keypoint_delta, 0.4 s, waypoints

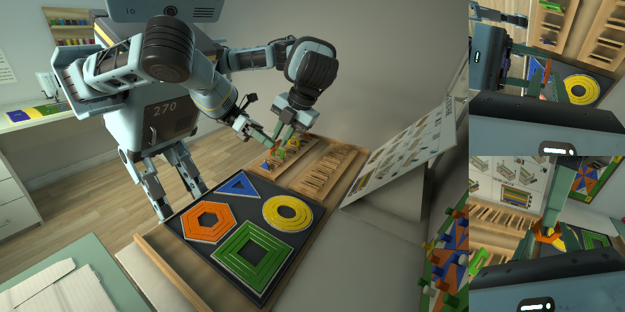R 113 306 573, 72 34 -60, -43 -46 -78, 49. L 130 282 563, -26 94 22, 72 34 -61, 20. Base. Camera 1253, 0 51 86, 100 1 0

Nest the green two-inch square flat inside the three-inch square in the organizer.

R449496442463559525482573523 L500504534512502486537509507
